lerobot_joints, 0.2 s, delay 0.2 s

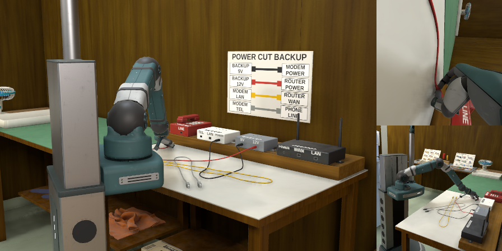R joints -61 62 77 -21 -59, 455 662 7, 73 24 -65, -25 97 8, 1, tips 18 35 106, 19 56 108, 7 45 63. Torso joints 575. Base. Camera -275 -1181 453, 40 90 -17, 91 -41 -1
{"j1.pos": -60.8, "j2.pos": 61.7, "j3.pos": 77.0, "j4.pos": -20.7, "j5.pos": -59.4, "grip.pos": 1, "thumb_x.pos": 17.9, "thumb_y.pos": 35.0, "thumb_z.pos": 105.8, "index_x.pos": 18.5, "index_y.pos": 56.1, "index_z.pos": 107.9, "middle_x.pos": 6.6, "middle_y.pos": 45.2, "middle_z.pos": 62.7, "t1.pos": 575.2, "forward.pos": 0.0, "left.pos": 0.0, "turn_left.pos": 0.0}

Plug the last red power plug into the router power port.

{"j1.pos": -60.8, "j2.pos": 56.7, "j3.pos": 78.8, "j4.pos": -17.7, "j5.pos": -59.5, "grip.pos": 0, "thumb_x.pos": 18.9, "thumb_y.pos": 38.0, "thumb_z.pos": 104.8, "index_x.pos": 19.5, "index_y.pos": 52.1, "index_z.pos": 105.9, "middle_x.pos": 6.6, "middle_y.pos": 44.8, "middle_z.pos": 63.4, "t1.pos": 575.3, "forward.pos": 0.2, "left.pos": 0.0, "turn_left.pos": 0.0}
